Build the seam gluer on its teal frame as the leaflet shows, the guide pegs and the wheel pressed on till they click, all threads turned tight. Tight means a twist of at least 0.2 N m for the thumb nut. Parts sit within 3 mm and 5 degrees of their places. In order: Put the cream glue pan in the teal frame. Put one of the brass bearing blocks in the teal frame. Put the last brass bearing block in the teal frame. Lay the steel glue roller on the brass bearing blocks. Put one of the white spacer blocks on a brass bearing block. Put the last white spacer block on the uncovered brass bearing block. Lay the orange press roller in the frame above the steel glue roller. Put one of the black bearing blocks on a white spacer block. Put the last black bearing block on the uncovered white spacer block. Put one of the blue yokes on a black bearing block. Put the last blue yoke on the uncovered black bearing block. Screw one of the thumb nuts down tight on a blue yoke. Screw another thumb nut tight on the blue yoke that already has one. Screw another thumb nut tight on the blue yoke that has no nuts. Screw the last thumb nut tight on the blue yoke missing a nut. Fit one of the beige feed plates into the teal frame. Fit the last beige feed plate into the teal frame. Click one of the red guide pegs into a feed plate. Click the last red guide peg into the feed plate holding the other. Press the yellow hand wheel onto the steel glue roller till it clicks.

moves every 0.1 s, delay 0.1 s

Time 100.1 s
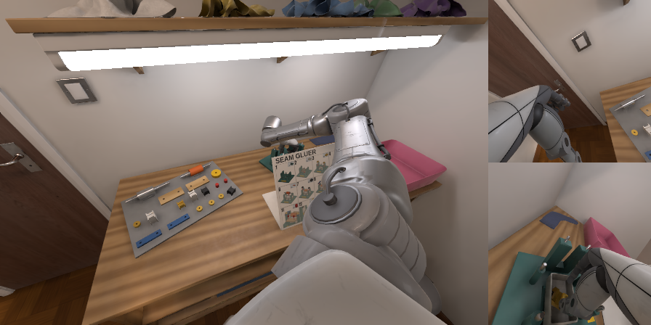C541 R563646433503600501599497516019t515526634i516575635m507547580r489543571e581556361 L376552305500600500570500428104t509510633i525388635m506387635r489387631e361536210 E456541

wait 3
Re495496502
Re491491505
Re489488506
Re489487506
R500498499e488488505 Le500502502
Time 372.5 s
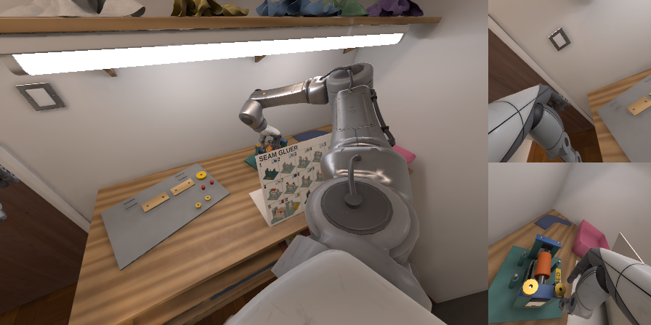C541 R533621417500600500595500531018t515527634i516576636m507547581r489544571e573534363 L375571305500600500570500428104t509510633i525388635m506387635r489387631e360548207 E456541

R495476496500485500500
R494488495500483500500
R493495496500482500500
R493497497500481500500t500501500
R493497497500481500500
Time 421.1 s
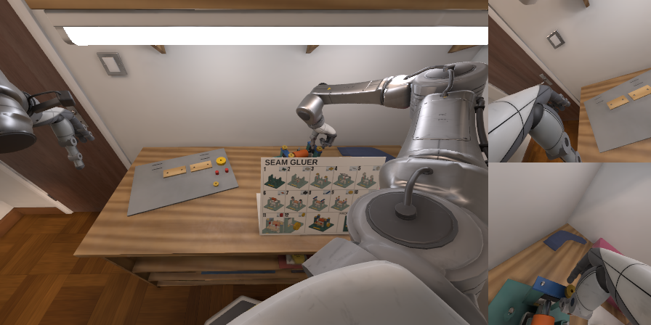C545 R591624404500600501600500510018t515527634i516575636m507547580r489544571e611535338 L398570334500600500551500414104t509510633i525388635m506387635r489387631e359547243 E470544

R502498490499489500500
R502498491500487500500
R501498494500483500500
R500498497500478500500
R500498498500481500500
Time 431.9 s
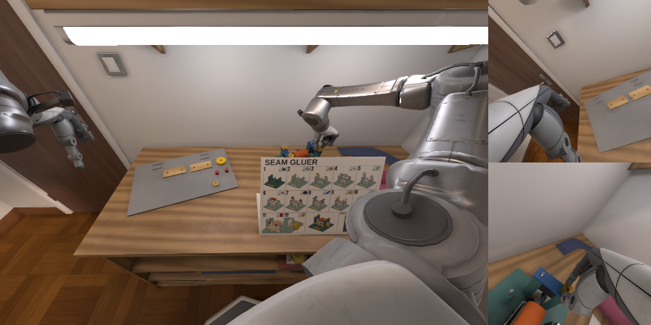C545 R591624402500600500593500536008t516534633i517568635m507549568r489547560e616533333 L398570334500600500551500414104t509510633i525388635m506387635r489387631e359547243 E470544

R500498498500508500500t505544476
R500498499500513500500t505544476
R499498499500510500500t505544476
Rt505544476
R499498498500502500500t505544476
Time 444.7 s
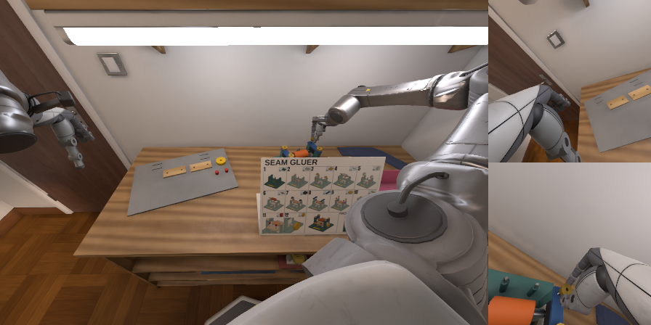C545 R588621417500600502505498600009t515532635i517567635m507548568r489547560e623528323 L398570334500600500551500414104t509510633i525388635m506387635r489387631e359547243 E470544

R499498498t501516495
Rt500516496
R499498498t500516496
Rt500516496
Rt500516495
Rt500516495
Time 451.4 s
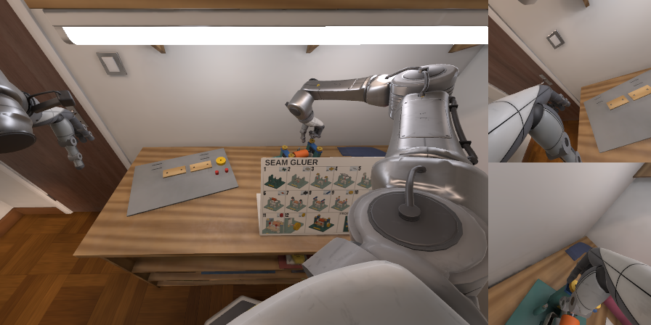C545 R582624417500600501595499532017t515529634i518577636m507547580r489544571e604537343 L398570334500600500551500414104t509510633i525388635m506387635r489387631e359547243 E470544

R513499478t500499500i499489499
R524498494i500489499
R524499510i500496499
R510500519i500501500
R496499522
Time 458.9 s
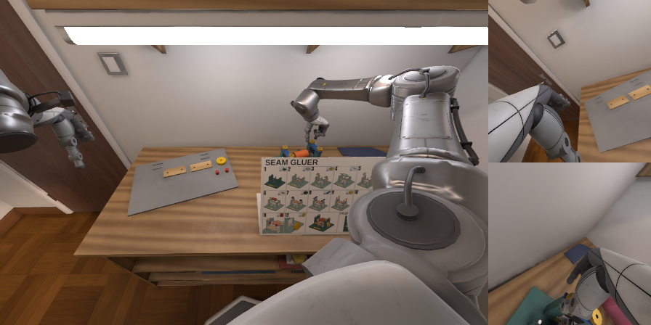C545 R585624421500600500595500532016t515528634i517573635m507547580r489544572e603539344 L398571334500600500551500414104t509510633i525388635m506387635r489387631e359547243 E470544

R497497476t500499500
R507498474
R510499473
R518498486t500499500i499489499
R526498502
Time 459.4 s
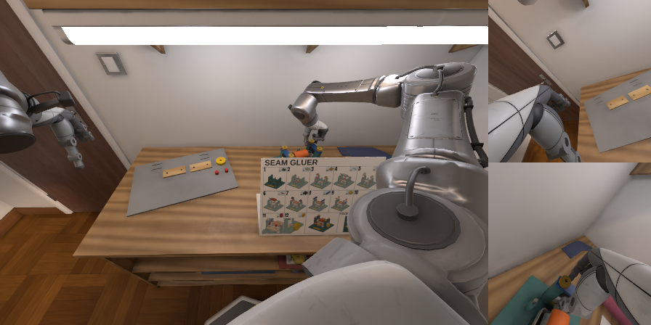C545 R585624410500600501595499532017t515528634i517576635m507547580r489544572e609535339 L398570334500600500550500414104t509510633i525388635m506387635r489387631e359547243 E470544

R518500515i500499500
R502500521
R493499523
R490498523
R481498511t502511499
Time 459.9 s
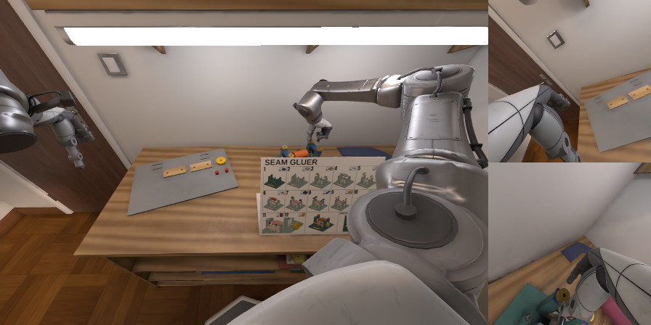C545 R589624420500600500595500532024t513520635i517573635m507547580r489544572e605539343 L398570335500600500551500414104t509510633i525388635m506387635r489387631e359547243 E470544

R472499494t502509499
R481498481t500502500
R498497476t500499500
R507498474e511492491
R512499471i498496499e512492490
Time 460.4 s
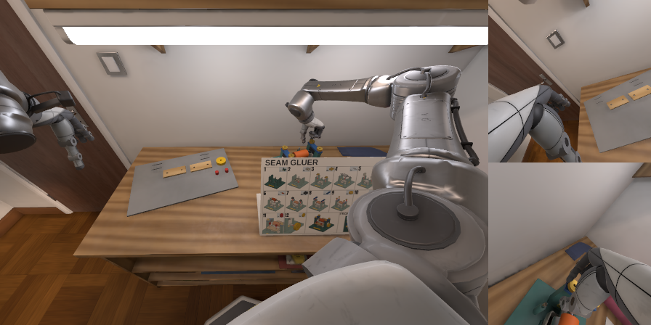C545 R583624416500600501595499533018t515529634i520580636m506547580r489544572e607537341 L398571334500600500550500414104t509510633i525388635m506387635r489387631e359547242 E470544

R521498480i497489498e511496491
R527497500i499490498e506500495
R517499516i499498500e496506504
R501501523i499501500e486507512
R493500524e482508515
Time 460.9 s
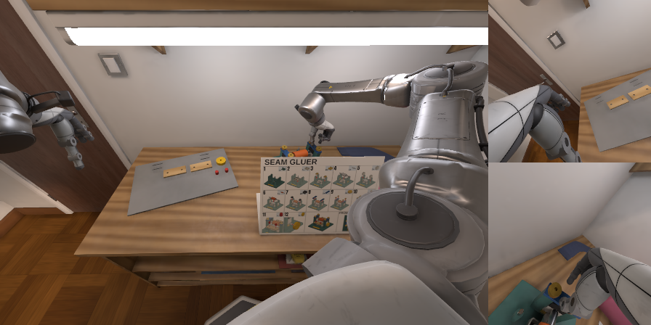C545 R591624415500600500595500532018t514526634i516572635m507547580r489544572e608536341 L397570335500600500551500414104t509510633i525388635m506387635r489387631e359547244 E470544

R491498522i500501500
R481498510t502510499
R473498494t501509499
R481497482t500502500
R497498476t500499500
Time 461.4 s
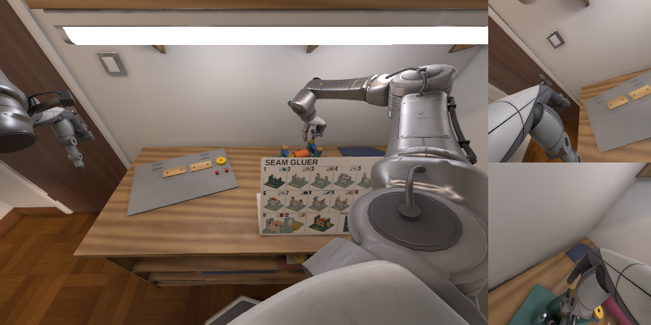C545 R582624419500600500595500532014t515530634i516574635m507547580r489544572e603538344 L398570334500600500550500414104t509510633i525388635m506387635r489387631e359547243 E470544

R507499474
R509499472i499492499
R510498483i499488499
R512498500i500491499
R507499513i500499500
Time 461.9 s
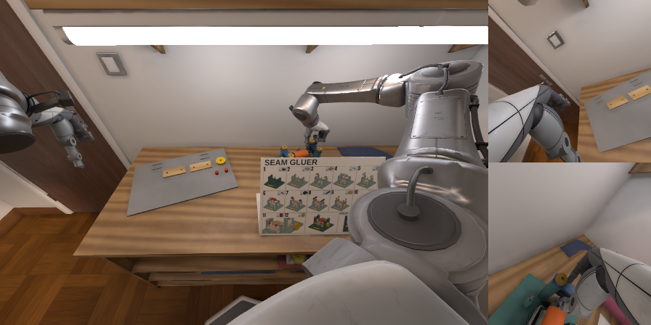C545 R586624411500600501595499532015t515528634i516573635m507547580r489544572e609535340 L398570334500600500551500414104t509510633i525388635m506387635r489387631e359547243 E470544

R499500517499498500500
R497499512500486500500i500502500
R498498503501474500500
R500497497501467500500
R501497496501467501500
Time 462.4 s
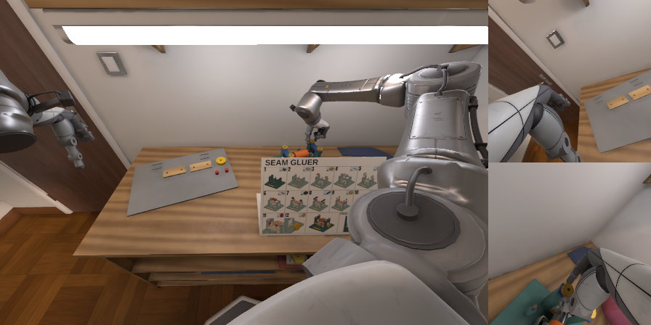C545 R586624416500600500584500554016t515528634i517573635m507547580r489544572e612534337 L398570334500600500550500414104t509510633i525388635m506387635r489387631e359547242 E470544

R500498498500479501500
R499499499500491500500
hold
hold
hold
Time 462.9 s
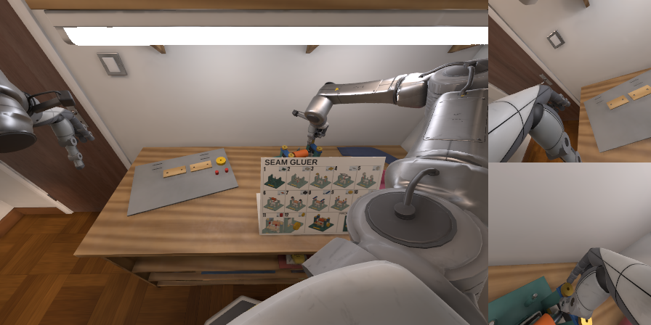C545 R586624416500600500568500574016t515528634i517573635m507547580r489544572e615533334 L398570335500600500551500414104t509510633i525388635m506387635r489387631e359547243 E470544

hold
hold
R501498499t500501500
Rt501504500i500496500
hold
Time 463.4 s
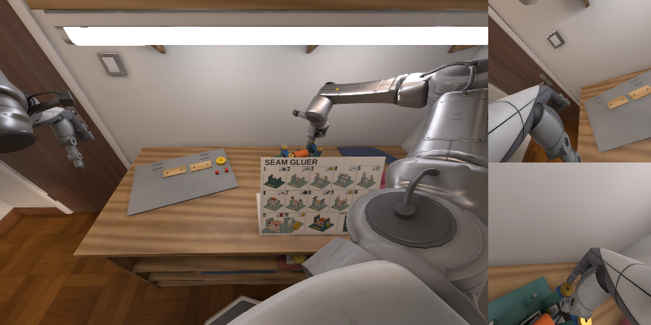C545 R586624416500600500568500573016t515528634i517573635m507547580r489544572e615533334 L398570334500600500551500414104t509510633i525388635m506387635r489387631e359547243 E470544

R500498499t501504500
Rt500503500i499501500
Rt501507498i501492498r500500499
Rt502523492i504476491m500500497r500500497
Rt503532487i505468486
Rt503527490i504474490m500500496r500500497
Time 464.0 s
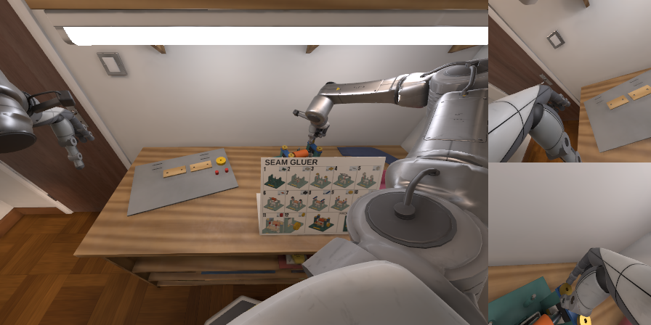C545 R587624416500600500568500573008t516533634i519568635m507547578r489544569e615533334 L398570334500600500551500414104t509510633i525388635m506387635r489387631e359547243 E470544

Rt502524491i502477491m500500497r500500497
Rt503529489i501474489m500500497r500500497
Rt502521493i500480493m500500497r500500497
Rt503524491i502478492m500500497r500501497
Rt504529488i504473489m500500497r500501497
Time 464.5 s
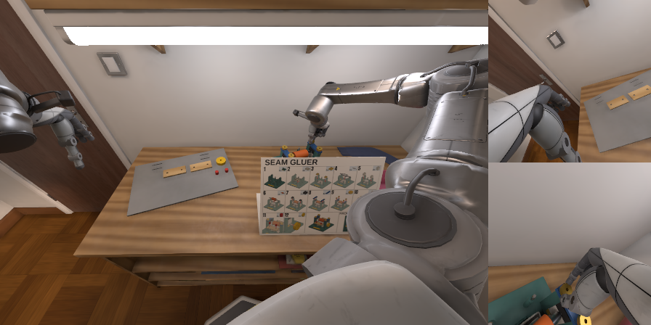C545 R587624416500600500568500574008t516533634i517568635m507547573r489544565e615533334 L398570334500600500551500414104t509510633i525388635m506387635r489387631e359547243 E470544

Rt504533486i505469486m500500497r500501497
Rt503527490i504474490
Rt501509498i502491498m500500501r500500501
Rt500499500i500501500m500500502
hold
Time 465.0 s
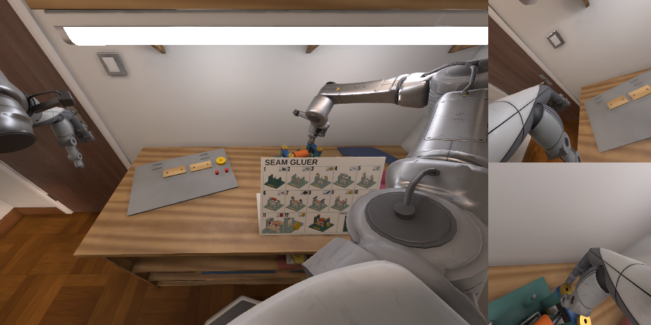C545 R587624416500600500568500574010t516532634i518569635m507547571r489545563e615532334 L398570334500600500551500414104t509510633i525388635m506387635r489387631e359547243 E470544

Rt500499500i500501500
hold
Rt500498500i500502500
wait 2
Rt500498500m500500503r500499503
Ri499501500m500500505r500499505
Rm500500506r500499506
Ri499501500m500500505
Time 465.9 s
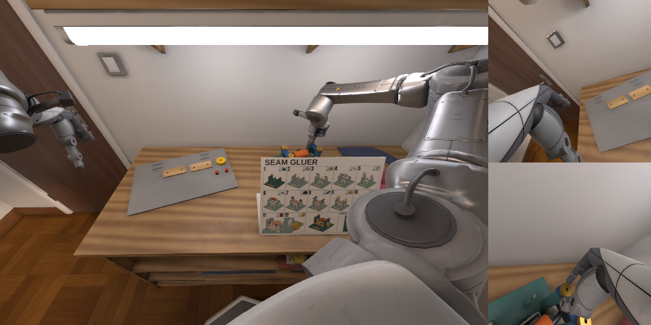C545 R587624416500600500568500573016t515528634i517573635m507547577r489544568e615533334 L398570334500600500551500414104t509510633i525388635m506387635r489387631e359547243 E470544

Rr500500503
hold
R499499498500499500500
R499498498500490500500
R500498499500479500500
R501498498501474500500
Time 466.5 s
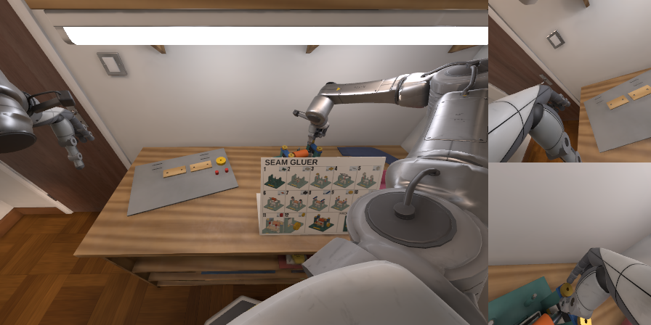C545 R587624416500600500564500577016t515528634i517574635m507546580r489544571e616532333 L398570334500600500551500414104t509510633i525388635m506387635r489387631e359547243 E470544

R501498498501475501500
R500498499501483501500
hold
R499499499500499500500
hold
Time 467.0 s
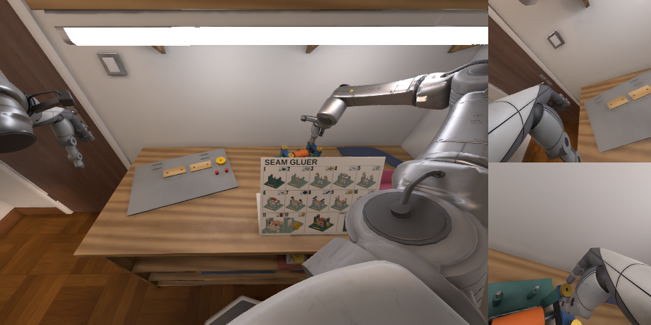C545 R587624416500600500535500594016t515528634i517574635m507546580r489544571e620530328 L397570335500600500551500414104t509510633i525388635m506387635r489387631e359547243 E470544

hold
hold
R499499498t500503500i499497500
Rt501504500i500496500
Rt501504500i500496500
R499499499t500504500i500495500
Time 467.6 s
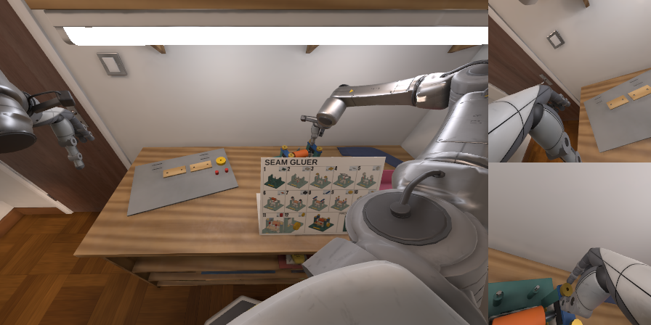C545 R587624416500600500535500594013t515530634i516572635m507546580r489544571e620530328 L398570334500600500551500414104t509510633i525388635m506387635r489387631e359547243 E470544

Ri499500500
Rt500506498i501493498
Rt502523492i504476491m500501498r500500497
Rt505538482i508461481m500500496
Rt505542478i509458476r500500497
R499498498t505542478i509458476m500500497r500500497
Rt505542478m500500497r500500497
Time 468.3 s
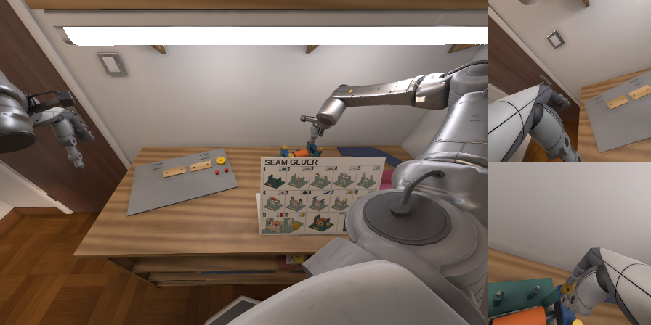C545 R586624416500600500535500594006t516535633i516568635m507547576r489544568e620530328 L398570334500600500551500414104t509510633i525388635m506387635r489387631e359547243 E470544

Rt505541479m500500497r500500497
Rt505541479m500500497r500501497
Rt505541478m500500497r500501497
Rt505541478m500500497r500501497
R499498499500501500500t505541478m500500497
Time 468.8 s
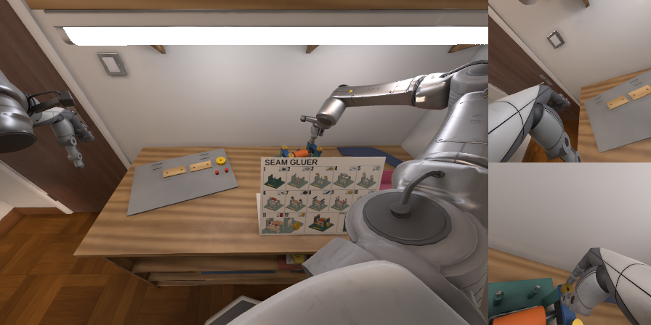C545 R586624416500600500535500593006t516535633i516568635m507547571r489545563e620530328 L398570334500600500551500414104t509510633i525388635m506387635r489387631e359547243 E470544

R499498499500510500500t505541479m500501497r500501498
R499498499500519500500t505541479
R499498499500524500500t505541479m500501499r500502499
R499498499500523500500t505541478e486506516
R499498499500515500500t505541478
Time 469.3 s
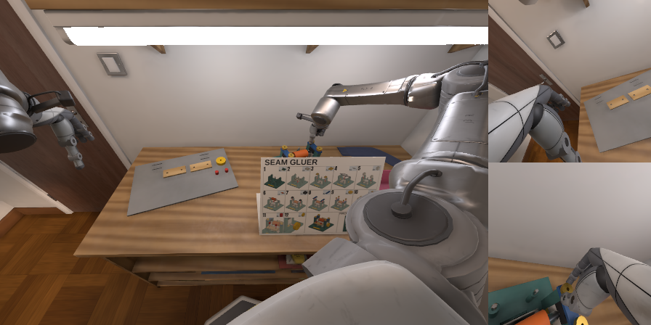C545 R586624416500600500558500581007t516535633i517568635m507548568r489546560e616532332 L397570335500600500551500414104t509510633i525388635m506387635r489387631e359547243 E470544

R499498498500507500500t505541478
R500498498t505541478
Rt505541478
R500498498500503499500t505541478
R499498498500512499500t505541478
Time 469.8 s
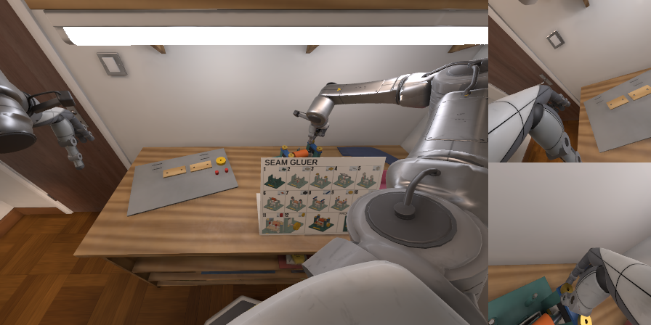C545 R586624416500600500566500575007t516535633i518568635m507548568r489547560e615532333 L398570334500600500551500414104t509510633i525388635m506387635r489387631e359547243 E470544

R499498499500520500500t505541478
R499498499500516500500t505541478
Rt505541478
R500498498500503500500t505541478
Rt505541478
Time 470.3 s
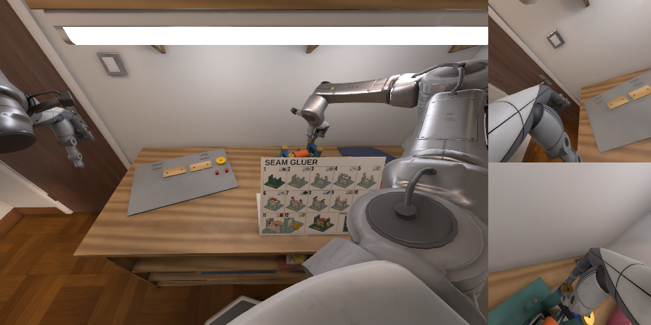C545 R586624416500600500579500562007t516535633i518568635m507548568r489547560e613534336 L398570334500600500551500414104t509510633i525388635m506387635r489387631e359547243 E470544

Rt505541478
R500498498500503500500t505541478
R500498498500512500500t505541478
R500498498500520500500t505541478
R499498498500517500500t505542478
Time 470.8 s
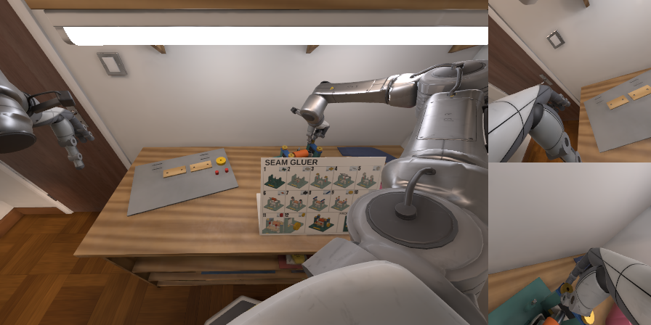C545 R586624416500600500585500553007t516535633i518568635m507548568r489547560e610535338 L398570334500600500551500414104t509510633i525388635m506387635r489387631e359547243 E470544

Rt505542478
Rt505542478
Rt505542478
R500498498500503500500t505542478
R500498498500512500500t505542478
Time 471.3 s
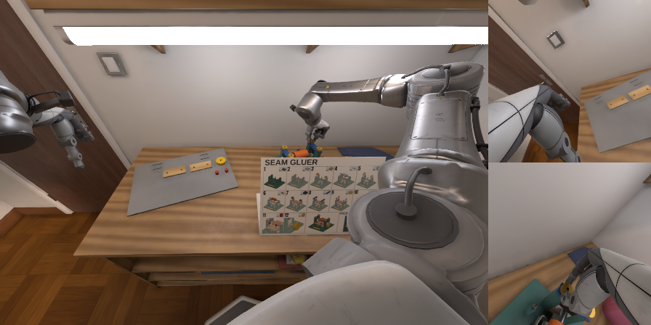C545 R586624416500600500590500544007t516535633i518568635m507548568r489547560e609536339 L398570334500600500551500414104t509510633i525388635m506387635r489387631e359547243 E470544

R499498498500521500500t506542478
R499498499499517500500t506542478
Rt506542478
Rt506542478
R501498494500501499500t505540479
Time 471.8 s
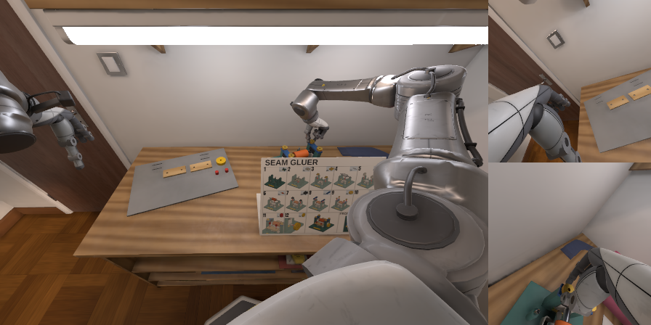C545 R586624416500600500597501526006t516536633i517568635m507548568r489547560e606538342 L398571334500600500551500414104t509510633i525388635m506387635r489387631e359547242 E470544

Rt505539479
Rt505539479
R500498498500500500500t505539479
Rt505539479
Rt505539480
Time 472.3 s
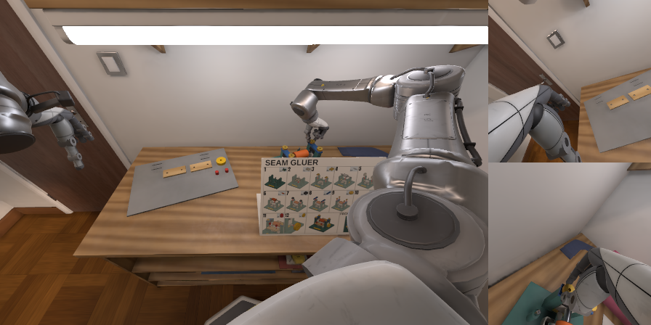C545 R586624417500600500597500525005t516537633i517568635m507548568r489547560e605538342 L398570334500600500550500414104t509510633i525388635m506387635r489387631e359547242 E470544

Rt505538480
R500498498500500500500t505538480
Rt505538480
Rt505538480
Rt504537481
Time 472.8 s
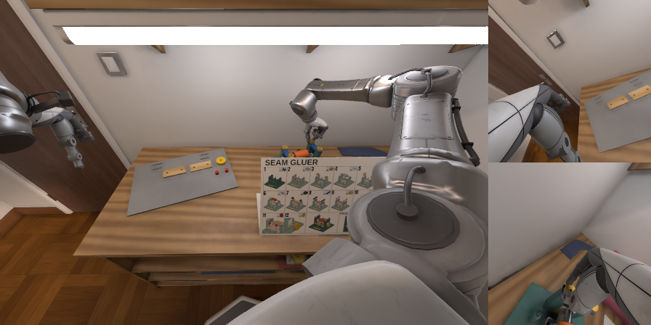C545 R586624417500600501597500525004t517538632i517567634m507548568r489547560e605538343 L398570334500600500551500414104t509510633i525388635m506387635r489387631e359547242 E470544

Rt504535482i508460478
Rt502518493i503479492
Rt500499500i500499500
Ri500501500
hold
Rt500500499i500500499
Ri500500499
Rt499497500i500503500
hold
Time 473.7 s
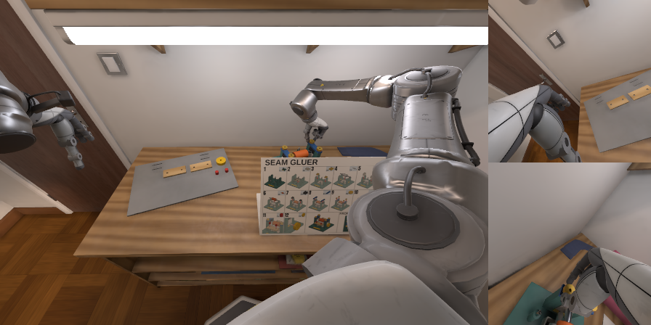C545 R586624417500600501597500525009t516535632i517571634m507548568r489547560e605538343 L398570334500600500551500414104t509510633i525388635m506387635r489387631e359547243 E470544

Rt500498500
Ri500499500
Rt500499500m500499502r500499502
Rt500496501i500499500m500499506r500498505
Rm500499506r500499505
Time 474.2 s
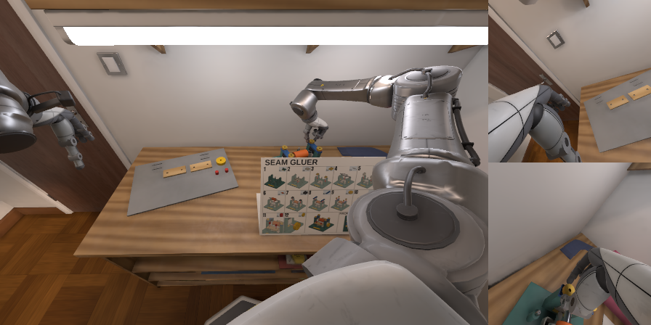C545 R586624417500600500597500525012t516531633i517572635m507547570r489546562e605538343 L398570334500600500551500414104t509510633i525388635m506387635r489387631e359547243 E470544

Rt499495501i499503501m500499506r500498505
Rt498488503i499514503m500500502
Rt496476503i499527502m500500502r500498503
Rt495468500i500533499m500500502r500499503
Rt496473497i501525497m499500505r500500504
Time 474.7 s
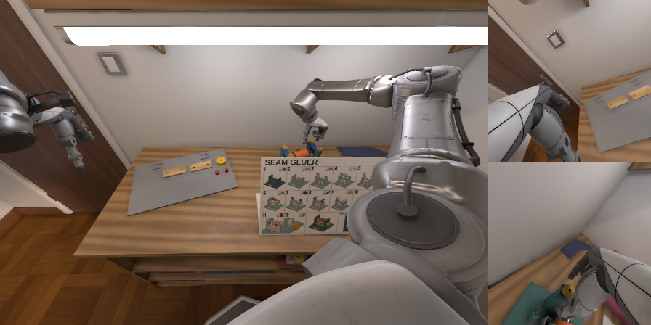C545 R586624417500600501597500525051t511506636i516599637m507547576r489543569e605538343 L398570334500600500551500414104t509510633i525388635m506387635r489387631e359547243 E470544

hold
Ri500504499
hold
hold
Re499507502
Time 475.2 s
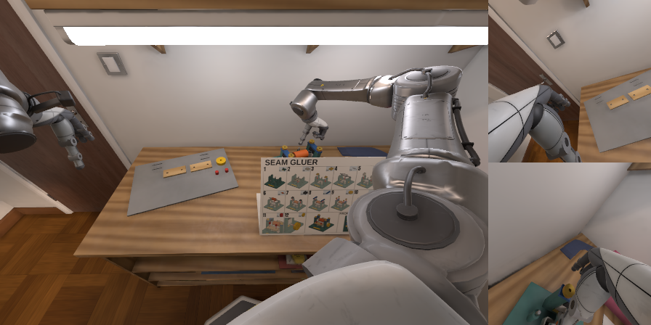C545 R586624417500600501597500525073t509490633i516612634m506547580r489544572e605538343 L398570334500600500551500414104t509510633i525388635m506387635r489387631e359547243 E470544

Re501512501
Re503517500
R499499499500500500500e503521500
Re504521498
Re503520499
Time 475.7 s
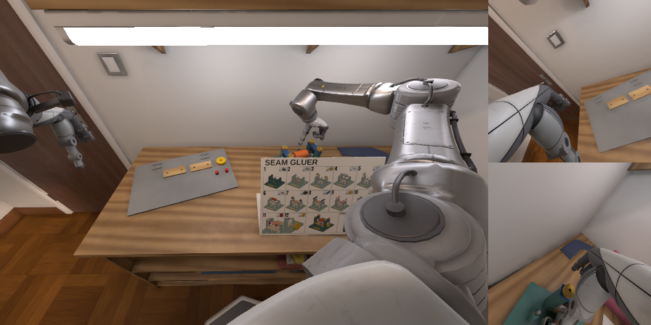C545 R586624417500600500597500525073t509490633i516612634m506547580r489544572e608546342 L398570334500600500551500414104t509510633i525388635m506387635r489387631e359547243 E470544

Re503520498
Re501521498
Re501523498
hold
hold
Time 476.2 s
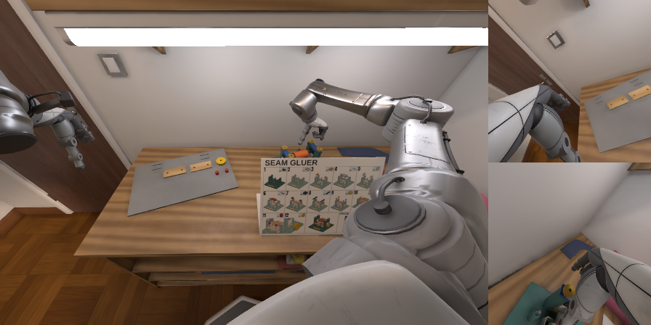C545 R586625417500600500597500525073t509490633i516612634m506547580r489544572e609555340 L398571334500600500550500414104t509510633i525388635m506387635r489387631e359547243 E470544

hold
hold
hold
R500490496t500503501i500499501
R498481493500499500500t501507501i500495501
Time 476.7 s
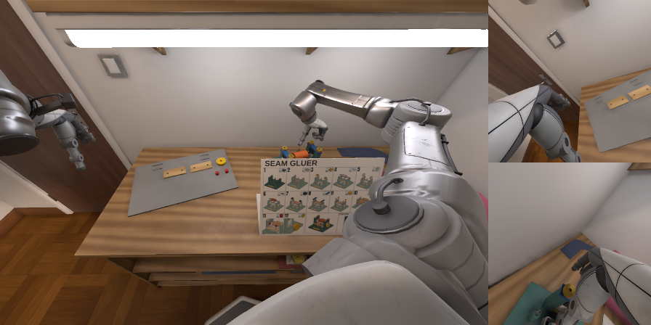C545 R586624417500600500597500525073t509491633i516612634m506547580r489544572e610555340 L398572334500600500551500414104t509510633i525388635m506387635r489387631e359547243 E470544

R486473492500496500500t502510500i500492501
R471472492500492500500t502510500i500491500
R456482492500489500500t502509500i500495499
R447494492500487500500t502509497i500496498
R444502491499486500500t502510494i500495499
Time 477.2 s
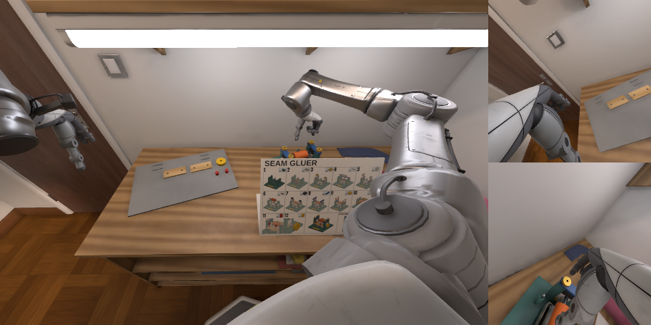C545 R569615414500600500592500539050t511506634i516598636m506547580r489544572e607552342 L398571335500600500551500414104t509510633i525388635m506387635r489387631e359547243 E470544

R443502491500485500500t502508494i500493496
R444502490500485500500t501505495i500491493
R444502490500485500500t501503497i500495495
R444502491500486500500i500496495
R443502491500486501500t500508499i500492500m500500499r500500499
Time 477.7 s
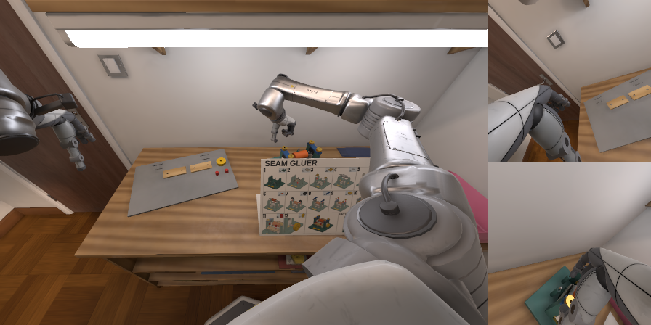C545 R540617409501600500579499562035t514516626i516588629m506547580r489544572e595557350 L398571334500600500551500414104t509510633i525388635m506387635r489387631e359547243 E470544

R443502491500486501500t500499500i500499499m501500500r500499500
R444502490500485500500t500504501i501494499m500500499r500500499e467504514
R444502490500485500500t500514498i502485495m500500497r500500497e463502514
R444502491500485501500t500501500i500500499m500500501r500501500e463505512
R444502491500486501500t499494499i499508500m500500501r500500501
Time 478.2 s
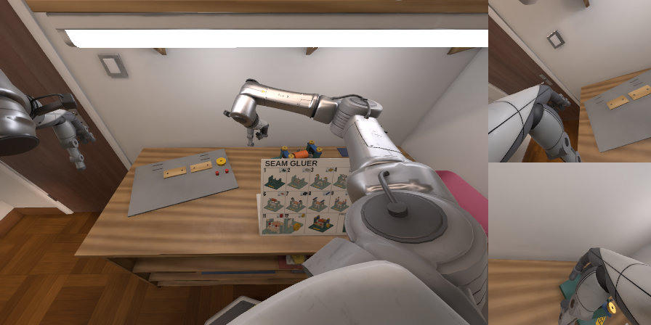C545 R511618405500600500560500580018t515526625i518574625m507547578r489544569e578560356 L398572334500600500551500414104t509510633i525388635m506387635r489387631e359547243 E470544

R444502491500486501500m500500502
R444502491500485500500
R444502491501485500500
R445502490501486501500
R444502490500486501500
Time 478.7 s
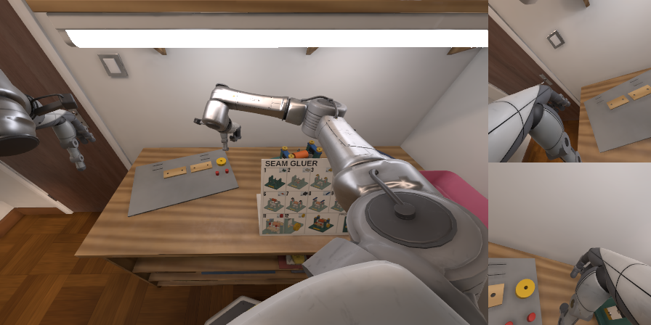C545 R482620401501600500537500593034t514516625i516586627m507547580r489544571e558563360 L398572334500600500551500414104t509510633i525388635m506387635r489387631e360547243 E470544

R444502491500485501500e458509500
R444502491500485501500
R445502491500485501500
R445502491501486501500
R445502491501486501500
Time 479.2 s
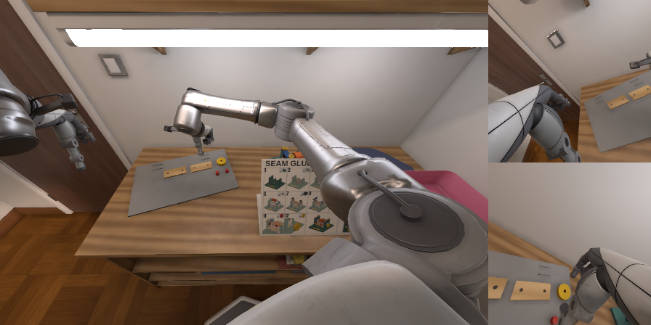C545 R452622397501600500511500599034t514516625i516586627m507547580r489544571e536565359 L398572334500600500551500414104t509510633i525388635m506387635r489387631e360547243 E470544

R445503491501485501500
R445502492500485501500e456505488
R445503492500486501500
R446508492501486501500
R448514492501486501500
